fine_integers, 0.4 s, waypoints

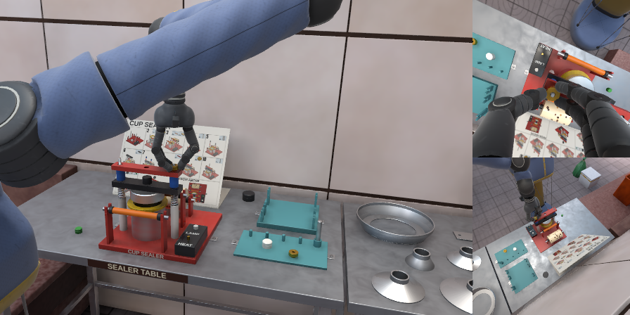R 600 -296 258, 0 0 -100, -34 94 0, 13, tips 0 -19 176, 15 16 178, -15 17 178. Base. Camera -452 -700 659, 93 20 -32, 22 -97 4
59956,-29552,25835,5358,-30952,-31,1267,0,-1885,17561,1517,1611,17759,-1517,1653,17765,0,0,0

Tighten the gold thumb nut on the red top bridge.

59806,-29524,25881,-6519,-30711,-7,31,0,1055,16045,1517,-646,16738,-1517,-705,16653,-2,-2,-1
